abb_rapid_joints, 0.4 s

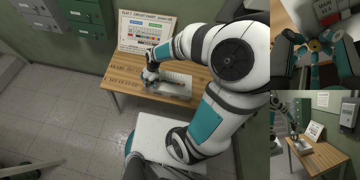R joints -30 12 129 0 39 -163, 403 198 95, 0 0 -100, -97 -23 0, 36, tips 0 -26 146, 25 -8 147, 15 21 147, -15 21 146, -25 -8 146. Torso joints 685. Base. Camera 2 202 760, 43 10 -90, 23 -97 0
MoveAbsJ [-29.8,12.1,129.4,0.1,38.6,-163.3], vmax, fine, tool0;
g_MoveTo 35.9;
Set_thumb [0.0,-25.8,146.1];
Set_index [24.8,-8.2,146.6];
Set_middle [15.4,21.2,146.6];
Set_ring [-15.3,20.9,146.0];
Set_little [-24.8,-7.8,146.4];
Set_torso [684.6];
Set_base [0.0,0.0,0.0];

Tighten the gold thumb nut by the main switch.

MoveAbsJ [-29.8,12.3,129.4,0.1,38.3,-163.3], vmax, fine, tool0;
g_MoveTo 36.4;
Set_thumb [0.0,-26.1,146.1];
Set_index [25.0,-8.4,146.1];
Set_middle [15.3,21.3,146.5];
Set_ring [-15.4,21.1,145.9];
Set_little [-24.3,-7.8,146.4];
Set_base [0.0,0.1,0.0];
